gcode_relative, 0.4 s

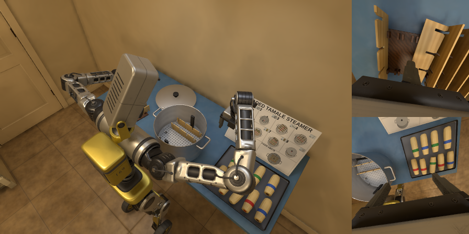R 377 -338 353, 0 0 -100, 0 -100 0, 110. L 342 483 56, -1 -1 -100, -23 -97 1, 0. Base. Camera -181 -513 1109, 47 43 -77, 66 -75 -2

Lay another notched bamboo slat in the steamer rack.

T2 G91 G1 X-51.1 Y2.9 Z7.1 A-2.8 B0.9 C-2.1 S62.6
